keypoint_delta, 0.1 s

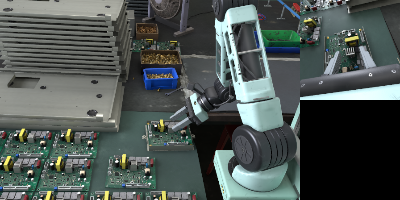R 119 721 891, -75 66 -5, -7 0 100, 49. Camera 776, 2 57 82, 100 -4 0

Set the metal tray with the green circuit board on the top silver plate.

R494510500500500504501500496
